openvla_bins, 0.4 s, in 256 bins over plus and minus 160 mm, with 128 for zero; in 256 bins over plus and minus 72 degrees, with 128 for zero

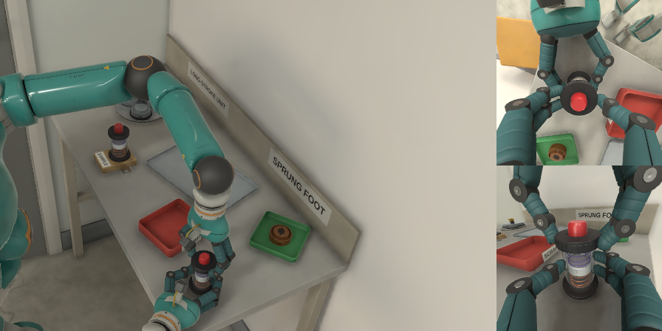R -98 233 1126, 37 -44 82, 91 34 -23, 37, tips 0 -27 145, 12 27 146, -12 27 147. L -91 195 1098, -12 76 64, -81 -45 38, 45, tips 0 32 145, 12 -30 146, -12 -30 147. Base. Camera 942, 13 -76 -63

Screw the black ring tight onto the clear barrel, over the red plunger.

128 128 128 128 128 128 45 128 128 128 128 128 128 128 128 128 128 128 128 127 134 132 84 128 145 133 128 113 132 128 113 132 128 128 128
